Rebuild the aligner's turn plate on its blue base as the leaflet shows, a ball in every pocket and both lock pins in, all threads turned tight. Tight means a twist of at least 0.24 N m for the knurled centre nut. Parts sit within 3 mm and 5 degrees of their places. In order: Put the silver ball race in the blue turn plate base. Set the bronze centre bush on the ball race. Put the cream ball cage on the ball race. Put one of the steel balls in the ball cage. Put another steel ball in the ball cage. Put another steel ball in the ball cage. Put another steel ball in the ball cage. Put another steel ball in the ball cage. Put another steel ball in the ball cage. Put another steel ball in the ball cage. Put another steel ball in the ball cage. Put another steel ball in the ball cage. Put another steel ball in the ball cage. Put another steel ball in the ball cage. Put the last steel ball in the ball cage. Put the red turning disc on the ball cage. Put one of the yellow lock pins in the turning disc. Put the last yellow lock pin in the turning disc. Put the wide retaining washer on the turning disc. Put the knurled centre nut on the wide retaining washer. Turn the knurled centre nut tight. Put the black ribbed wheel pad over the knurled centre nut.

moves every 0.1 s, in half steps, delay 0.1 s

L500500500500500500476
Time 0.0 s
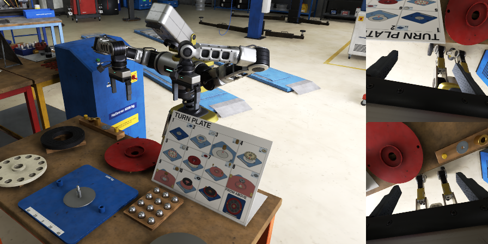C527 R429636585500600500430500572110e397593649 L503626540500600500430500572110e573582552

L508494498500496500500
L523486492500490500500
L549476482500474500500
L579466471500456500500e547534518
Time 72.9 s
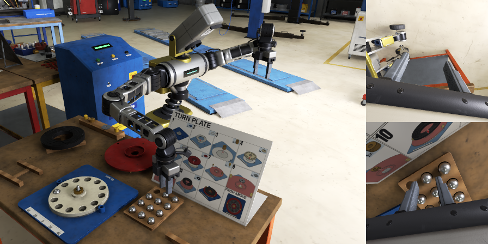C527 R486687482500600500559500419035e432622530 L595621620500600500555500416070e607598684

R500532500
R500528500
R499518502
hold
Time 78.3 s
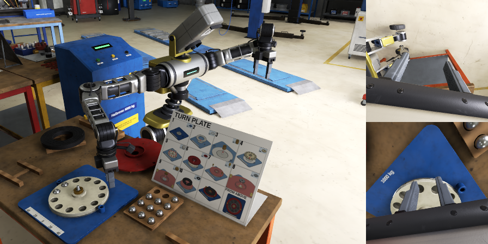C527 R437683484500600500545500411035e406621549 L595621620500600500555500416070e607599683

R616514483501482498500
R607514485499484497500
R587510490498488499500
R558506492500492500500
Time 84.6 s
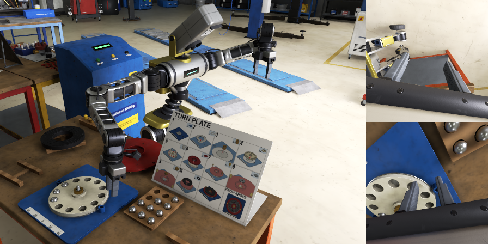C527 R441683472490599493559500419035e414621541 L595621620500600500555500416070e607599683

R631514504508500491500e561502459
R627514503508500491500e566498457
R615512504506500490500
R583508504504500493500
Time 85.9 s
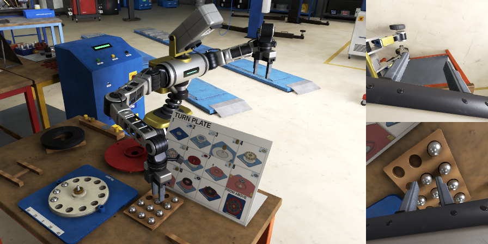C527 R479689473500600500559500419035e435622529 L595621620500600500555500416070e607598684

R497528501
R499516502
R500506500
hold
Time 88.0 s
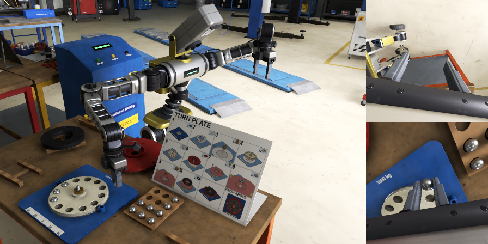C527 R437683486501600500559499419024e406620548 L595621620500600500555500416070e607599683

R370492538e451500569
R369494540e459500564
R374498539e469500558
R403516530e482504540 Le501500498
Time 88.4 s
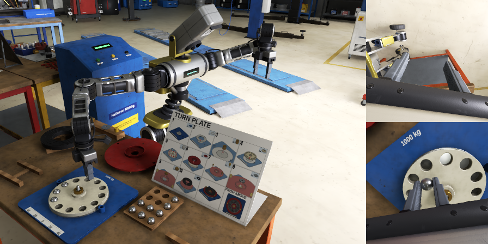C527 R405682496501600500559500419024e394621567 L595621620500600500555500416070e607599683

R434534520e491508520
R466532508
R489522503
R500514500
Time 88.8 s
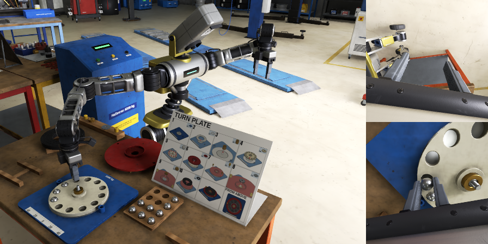C527 R396688498501600500559500419024e393622570 L595621620500600500555500416070e607599683

R503514499
hold
hold
hold
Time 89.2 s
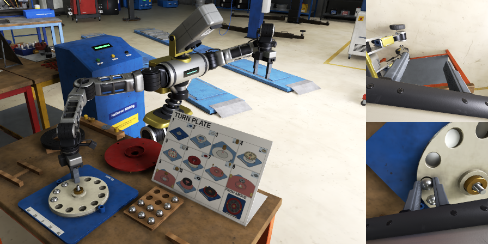C527 R396690498501600500559500419024e393622569 L595621620500600500555500416070e607599683

hold
R500500500500500500511
hold
hold
hold
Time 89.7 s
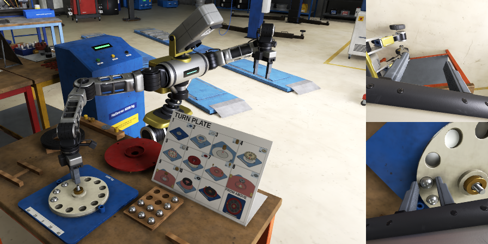C527 R396690498501600500559500419035e393622569 L595621620500600500555500416070e607599683

R500498500
R500486500
R503472499
R521462496
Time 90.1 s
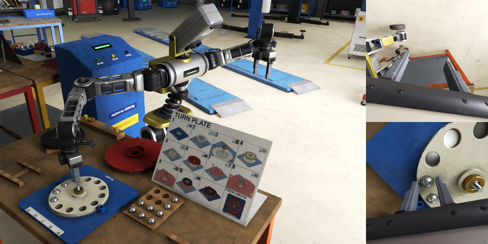C527 R396687498501600500559500419035e393621569 L595621620500600500555500416070e607599683

R547460490
R580476481e513500477
R606496475e519504458
R620508472e528500447
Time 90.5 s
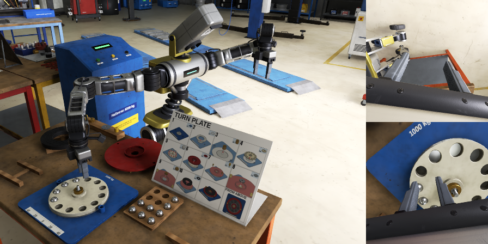C527 R409682495501600500559500419035e394621567 L595621620500600500555500416070e607599683

R620510472e535500442
R619508473e539502439
R619506473
R621508474
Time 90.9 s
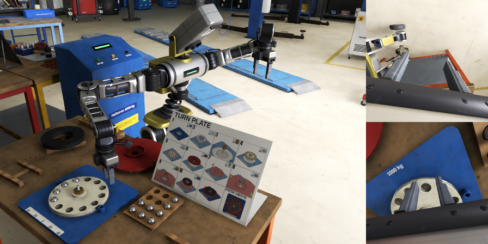C527 R438684489500600500559500419035e404621551 L595621620500600500555500416070e607599683

R619508473
R619508473
R619508473
R620506472
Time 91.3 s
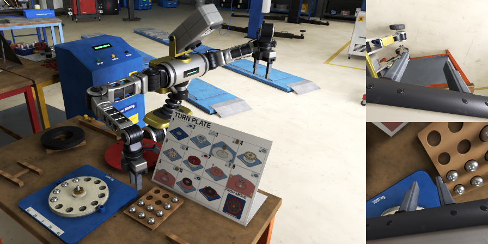C527 R464685483500600500559500419035e418621538 L595621620500600500555500416070e607599683

R619506473e588500447
R611508476e590498455
R601506477
R574504483
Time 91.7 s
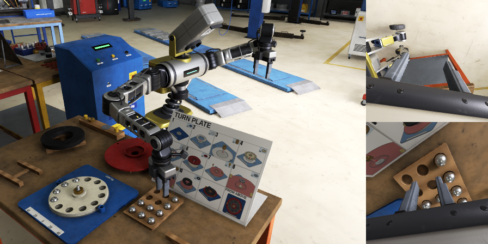C527 R485687478500600501559500419035e433621529 L595621620500600500555500416070e607599683

R545502489
R519502495
R505500499
hold
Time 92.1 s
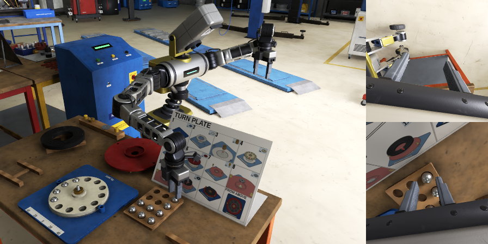C527 R494687476500600500559500419035e443622526 L595621620500600500555500416070e607599683

hold
R500500500
R500502500
R500514500
R500528500
R502532501
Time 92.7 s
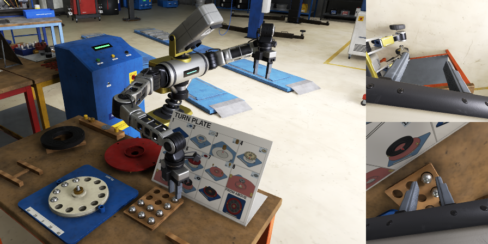C527 R494688476501600500559500419035e443622526 L595621620500600500555500416070e607599683

R500528500
R500516500
hold
hold
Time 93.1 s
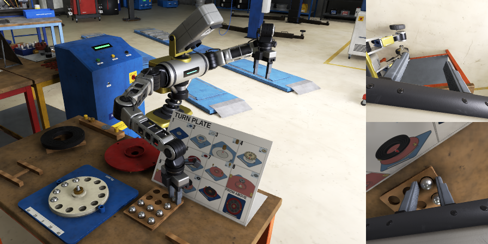C527 R494694476500600500559500419035e444624526 L595621620500600500555500416070e607599683

hold
R500500500500500500485
hold
hold
R500500500499500502493
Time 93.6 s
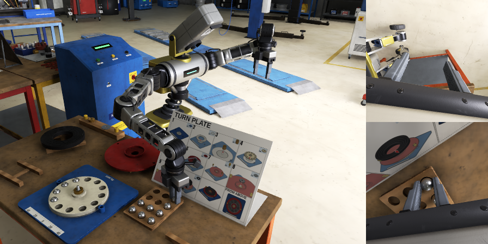C527 R494694476500600500559500419024e444624526 L595621620500600500555500416070e607599683

R500492500
R500480500
R489468499
R470456497499500502500
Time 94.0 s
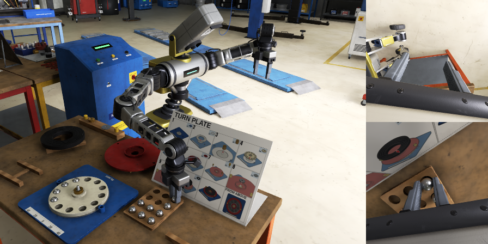C527 R494691476500600500559500419024e443623526 L595621620500600500555500416070e607599683

R439458490497500505500
R405476485494500510500
R384492482491500511500
R376498482491500511500
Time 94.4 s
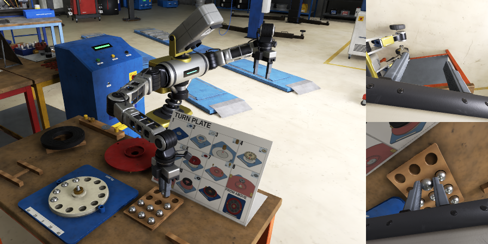C527 R482685474496600497559500419024e436621528 L595621620500600500555500416070e607599683

R376496482491500511500
R379496482493500512500
R377496481492500514500
R376494482490500513500
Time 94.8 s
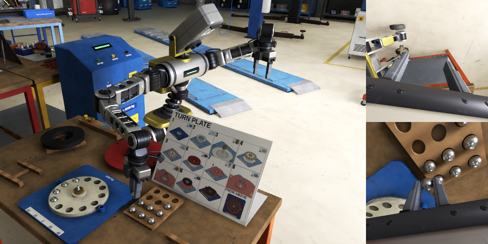C527 R455684470488599491559500419024e422621535 L595621620500600500555500416070e607599683

R376494482490500513500
R377494481491500511500
R379494482491500511500
R378494483490500513500
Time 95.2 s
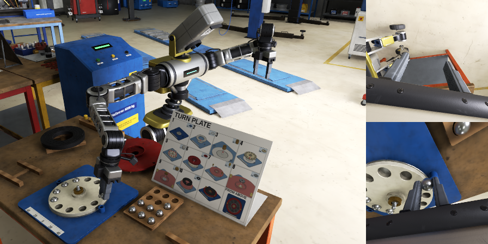C527 R429683466479597485559500419024e414621541 L595621620500600500555500416070e607599683

R379494482490500513500e479504520
R379494482491500511500e485504514
R398508485492500509500e493502508
R432528491495500509500e502500497
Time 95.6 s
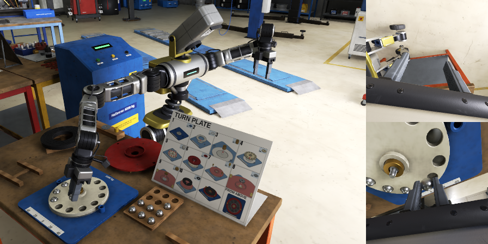C527 R402682462471593478559500419024e409621545 L595621620500600500555500416070e607599683

R466536495497500505500e507502492
R490530497e507502492
R498518499e505502496
R502508501e501502498
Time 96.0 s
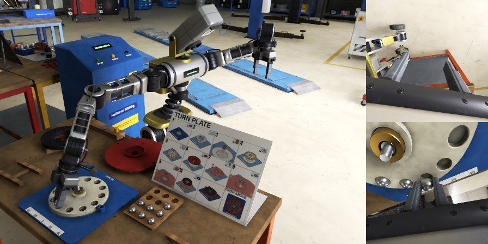C527 R392688461467591476559500419024e410621544 L595621620500600500555500416070e607599683

hold
hold
hold
R500500500500500500511
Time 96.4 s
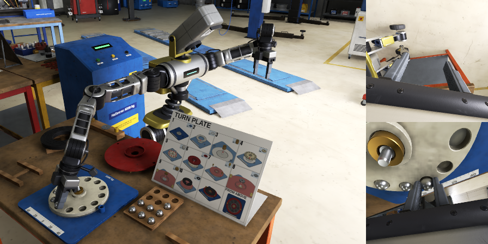C527 R393689461467591476559500419024e410621544 L595621620500600500555500416070e607599683

hold
hold
hold
R500492500
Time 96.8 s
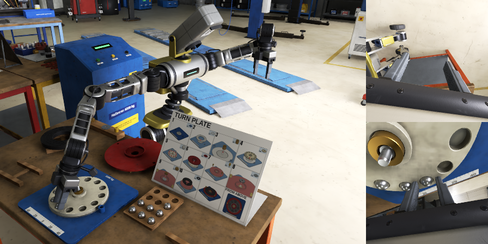C527 R393689461467591476559500419035e410621544 L595621620500600500555500416070e607599683

R501478498
R515466502501500498500
R544460507504498493500
R579472511509496489500
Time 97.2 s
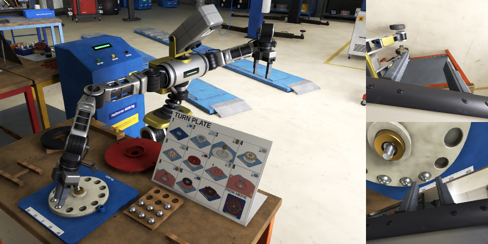C527 R395684461468592477559500419035e409621545 L595621620500600500555500416070e607599683

R614494514511496485500
R635512517514494483500
R639516519515494481500
R639516519515494481500
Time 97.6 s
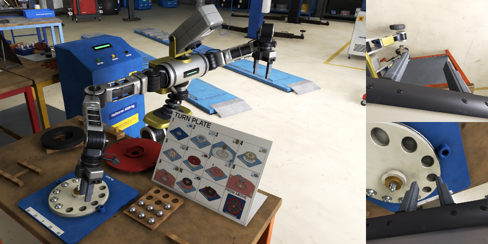C527 R420683465480597484562500422035e411621543 L595621620500600500555500416070e607599683

R639516519515494481500
R637514518515494481500
R630512519516494484500
R608510516512496486500
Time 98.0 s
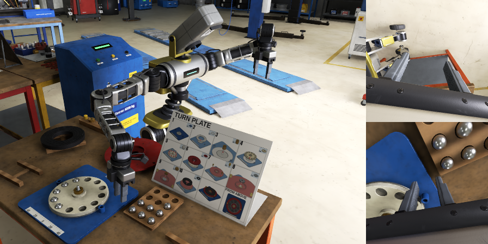C527 R450686469494600494566500425035e419622537 L595621620500600500555500416070e607599683

R575508510509498489500
R541504505506498494500
R517502503
hold
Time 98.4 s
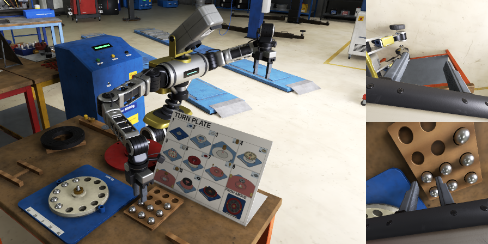C527 R464687471500600500567500426035e427624532 L595621620500600500555500416070e607599683

hold
hold
hold
R500514500
R500528500
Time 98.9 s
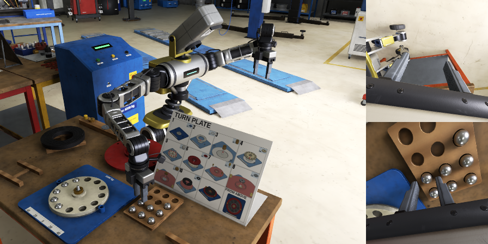C527 R464688471500600500567500426035e427624532 L595621620500600500555500416070e607599683

R500532500
R500528500
R499516502
hold
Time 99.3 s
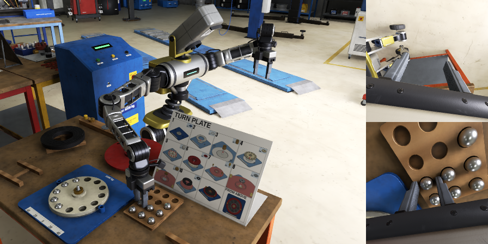C527 R464694471500600500567500426035e428625532 L595621620500600500555500416070e607599683

hold
hold
R500500500500500500485
hold
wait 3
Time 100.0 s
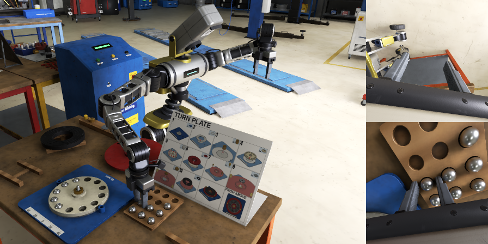C527 R464694471500600500567500426024e428625532 L595621620500600500555500416070e607599683

hold
R500500500500500500493
hold
R500494500
R500482500
R491466504
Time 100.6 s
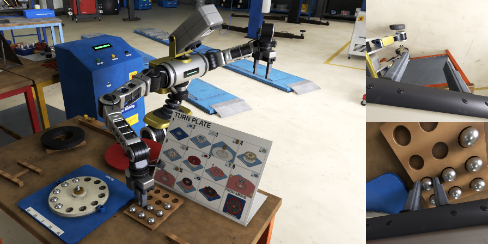C527 R464693471500600500567500426024e428625532 L595621620500600500555500416070e607599683

R474454513
R445458528
R415474544
R396488553
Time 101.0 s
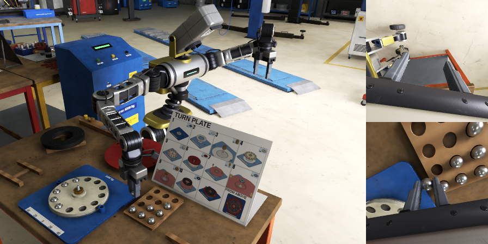C527 R453685476500600500567500426024e417622539 L595621620500600500555500416070e607599683

R391492558e418488571
R391492558e427494576 Le498494503
R391492558e436494579
R391492558e446494575
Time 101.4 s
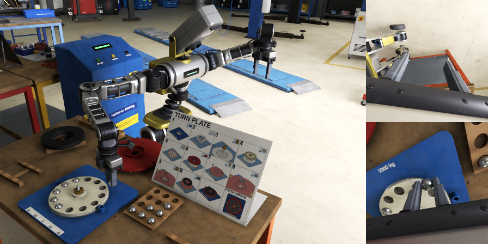C527 R432683487500600500567500426024e404620551 L595621620500600500555500416070e607599683

R392492556
R408504549
R432526535
R461536519500500500500
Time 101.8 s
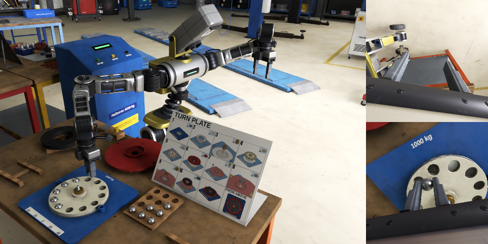C527 R411683499500600500567500426024e394618567 L595621620500600500555500416070e607598684

R484526507
R497516501
R501514498
R500512500
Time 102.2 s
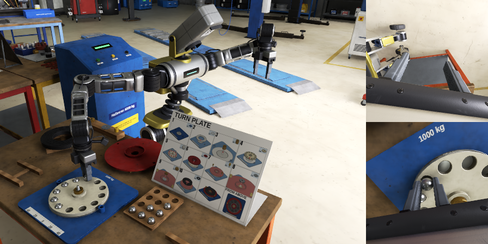C527 R407689500500600500567500426024e393618569 L595621620500600500555500416070e607598684

R500506500
hold
hold
R502500501500500500511
hold
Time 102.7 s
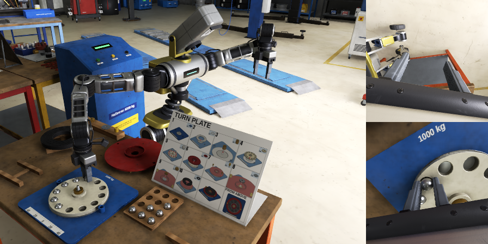C527 R407690500500600500567500426024e393618569 L595621620500600500555500416070e607598684

R500500500
hold
R500492500
R500478500e498504503
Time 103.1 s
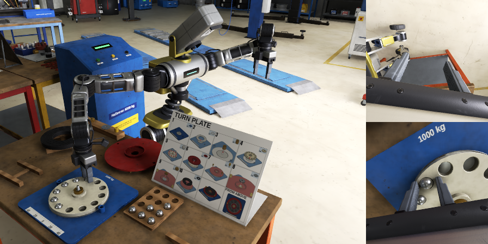C527 R408690500500600500567500426035e393618569 L595621620500600500555500416070e607598684

R512466495500494500500
R530458487500480500500
R558468475499462502500
R588490463499444502500
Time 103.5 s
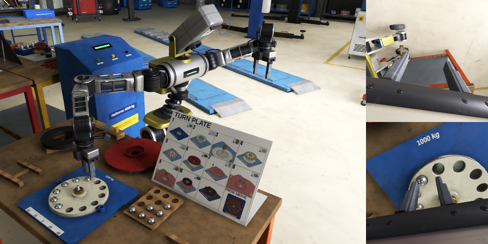C527 R412682498500600499574500433035e393618568 L595621620500600500555500416070e607598684

R608504456499432502500
R615508453497428501500
R615510453497428501500
R612510453496430500500
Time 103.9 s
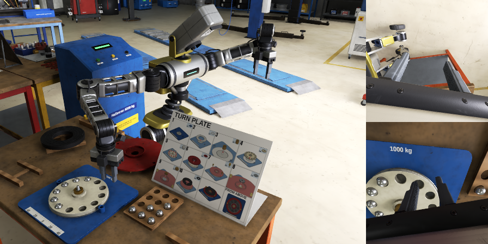C527 R435683489499600498597500477035e401619555 L595621620500600500555500416070e607598684

R612508453496430500500
R612508453496430500500
R615508453497428498500
R614508454497428498500
